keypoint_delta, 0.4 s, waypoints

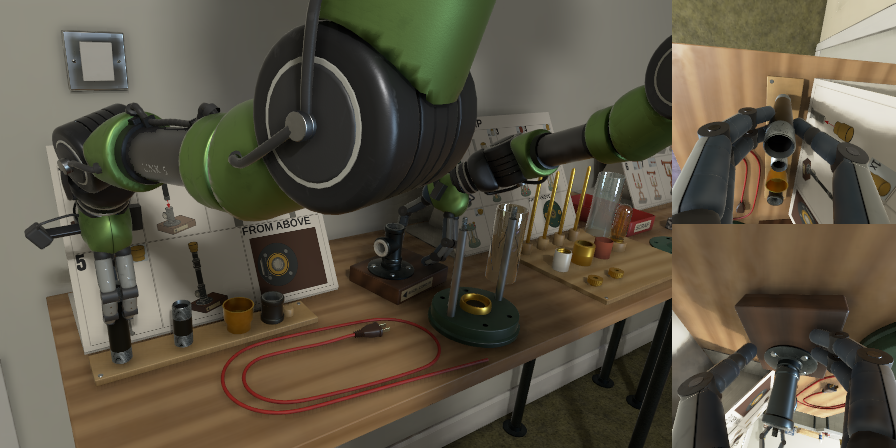R 171 390 895, -42 90 -9, 67 24 -70, 59, tips 0 -39 145, 12 36 145, -12 38 147. L -269 356 583, 0 100 0, -52 0 85, 17, tips 0 16 144, 12 -18 146, -12 -17 146. Base. Camera 451, 2 36 93, 100 -5 0

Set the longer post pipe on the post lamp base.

R501506498494497504500502498t500500500i500508504m500500500 L513426511508500488492501512t500490496i500509497m500507497 B500500500
